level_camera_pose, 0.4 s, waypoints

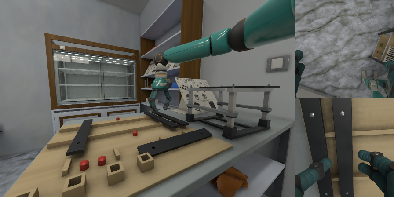R 63 99 514, -1 100 0, -89 0 -45, 42, tips 0 -30 145, 12 29 147, -12 29 147. L -614 -170 -143, -19 96 18, 70 0 71, 126, tips 0 75 145, 12 -74 147, -12 -74 147. Base. Head -46 6. Camera 185, 0 10 100, 100 0 0
R516525378499600500411500455042t500500500i500500500m500500500 L346457214481596518570500571126t500500500i500500500m500500500 B500500500 E500500

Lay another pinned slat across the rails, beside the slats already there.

R516537378499600500411500455042m500499500 L346458214 E500501
